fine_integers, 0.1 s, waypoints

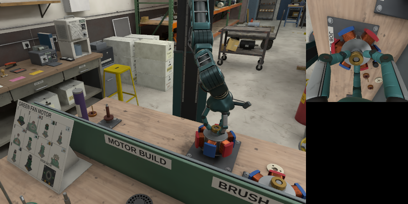R 516 109 898, 0 0 -100, 75 -66 0, 37, tips 0 -27 152, 23 13 152, -24 14 153. Base. Camera 1219 -12 1383, -87 -17 -47, -17 98 -3
51567,10863,89830,28615,12937,17,3748,0,-2736,15209,2299,1327,15239,-2358,1361,15287,0,0,0

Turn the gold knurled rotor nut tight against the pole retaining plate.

51426,10738,89830,30842,5899,11,3192,0,-2636,15209,1990,1180,15239,-2258,1361,15187,19,0,1
